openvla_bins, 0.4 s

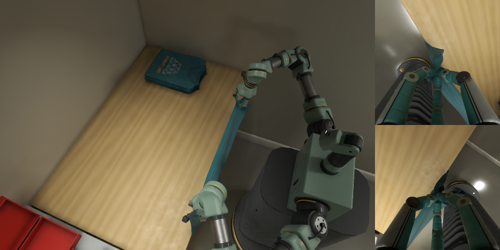R 266 -118 1347, -15 48 87, 91 40 -6, 2, tips 0 -6 147, 6 7 146, -11 6 146. L 46 340 1057, -15 47 87, -91 -40 6, 2, tips 0 7 146, 7 -7 146, -9 -5 143. Base. Camera 1297, -3 -54 -84

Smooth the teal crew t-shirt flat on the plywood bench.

106 136 159 124 135 123 64 128 128 128 128 128 128 128 128 128 105 136 158 125 135 124 57 128 128 128 128 128 128 128 128 128 128 128 128
